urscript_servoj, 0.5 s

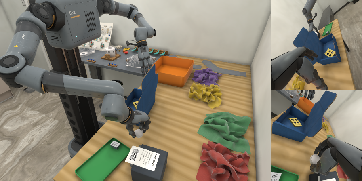R joints 34 61 -47 88 97 -49 -55, 581 -261 101, 6 0 -100, 36 93 2, 32, tips 16 19 124, 25 68 125, 6 69 124, -13 42 57. L joints 11 77 -35 124 -111 36 164, 408 146 174, 14 1 -99, -55 83 -7, 93, tips 16 8 123, 29 -101 125, 6 -102 125, -17 -101 122. Torso joints 771. Base. Camera 827 -689 639, -42 72 -55, 88 48 -4
servoj([0.5895, 1.0564, -0.8208, 1.5373, 1.6877, -0.8622, -0.9595]) # right
rq_move(169) # right
set_thumb([0.016, 0.019, 0.124]) # right
set_index([0.025, 0.068, 0.125]) # right
set_middle([0.006, 0.069, 0.124]) # right
set_ring([-0.013, 0.042, 0.057]) # right
servoj([0.1838, 1.3475, -0.6023, 2.1708, -1.9370, 0.6362, 2.8681]) # left
rq_move(8) # left
set_thumb([0.016, 0.008, 0.123]) # left
set_index([0.029, -0.101, 0.125]) # left
set_middle([0.006, -0.102, 0.125]) # left
set_ring([-0.017, -0.101, 0.122]) # left
set_torso([0.771])
set_base([0.000, 0.000, 0.0000])

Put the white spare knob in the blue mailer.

servoj([0.3911, 1.3336, -0.7377, 1.7969, 1.8442, -0.8132, -1.0384]) # right
rq_move(208) # right
set_thumb([0.018, 0.033, 0.121]) # right
set_index([0.024, 0.060, 0.123]) # right
set_middle([0.006, 0.064, 0.123]) # right
servoj([0.1836, 1.3483, -0.6020, 2.1700, -1.9344, 0.6352, 2.8661]) # left
rq_move(9) # left
set_thumb([0.016, 0.008, 0.124]) # left
set_ring([-0.018, -0.102, 0.122]) # left
set_base([0.000, 0.000, -0.0004])
